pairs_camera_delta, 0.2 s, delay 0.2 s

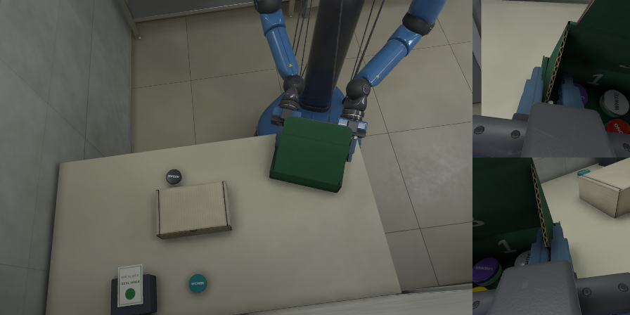R 145 -42 1152, -25 94 -21, -96 -22 17, 6. L 349 -1 1110, -20 98 2, -97 -20 14, 23. Base. Camera 1159, -7 -39 -92

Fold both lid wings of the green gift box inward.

R: position x=+0 y=+1 z=+0 grip=-6 | L: position x=+0 y=+0 z=+1 rotation rx=+0.2 ry=+0.0 rz=-0.1 grip=+7 | base forward=+0 left=+0 turn_left=+0.0
